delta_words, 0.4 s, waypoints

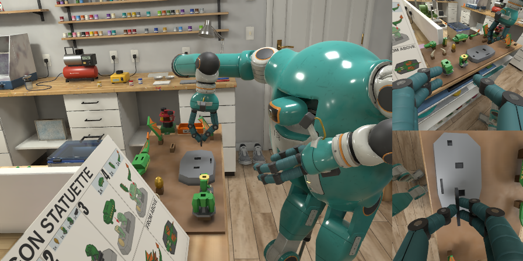R -3 387 956, -13 99 -7, -99 -12 6, 0, tips 0 -8 144, 12 8 146, -12 8 146. L 138 311 593, -69 43 58, 62 -4 78, 50, tips 0 34 146, 12 -33 147, -12 -33 147. Base. Camera 1372, -2 36 93, 100 5 0

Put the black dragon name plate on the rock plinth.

R right 26 down 28 near 28 tipaway 4 tipright 8t500525484i500479489m500479489 L right 1 up 1 tipaway 0 open 1t500500500i500500500m500500500 B500500500
